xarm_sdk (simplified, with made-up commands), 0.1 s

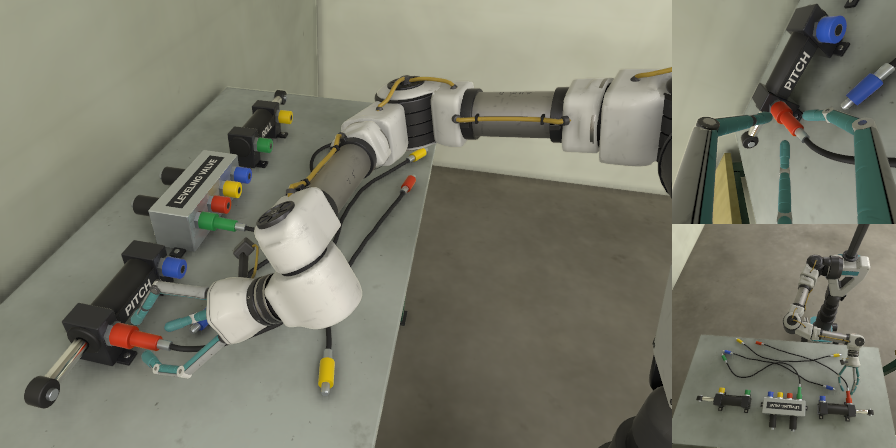R 707 37 78, 86 0 -52, -52 1 -86, 48, tips 0 -26 199, 29 20 199, -26 16 199. Base. Camera 340 445 644, 19 -77 -61, -97 -24 0
arm.set_servo_cartesian([706.5, 36.7, 78.0, -121.0, 0.3, -90.3])
arm.set_gripper_position(235)
arm.move_thumb(0.0, -25.5, 199.2)
arm.move_index(29.3, 20.5, 199.2)
arm.move_middle(-25.6, 16.4, 198.9)
base.move(0.0, 0.0, 0.0)

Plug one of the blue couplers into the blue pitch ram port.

arm.set_servo_cartesian([686.3, 16.5, 98.1, -121.7, -0.4, -82.8])
arm.set_gripper_position(203)
arm.move_thumb(0.0, -26.2, 199.2)
arm.move_index(23.7, 14.0, 199.2)
arm.move_middle(-23.4, 13.8, 198.8)
base.move(0.1, 0.0, 0.0)
